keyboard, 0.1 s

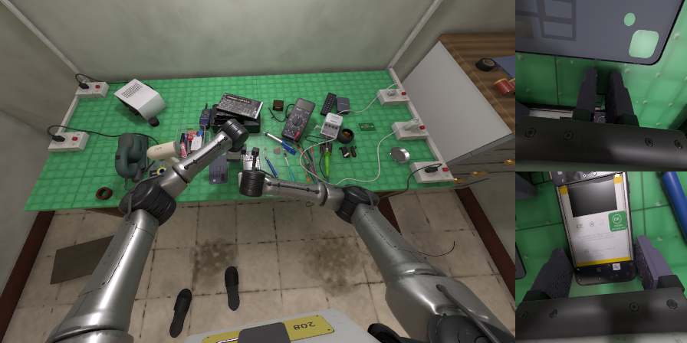R -23 648 261, -3 88 47, 100 0 7, 75. L -105 653 352, -16 99 0, -3 0 100, 14. Camera 668, 0 92 40, 100 0 0

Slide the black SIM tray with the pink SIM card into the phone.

R> x5 L> d1 j1 x2
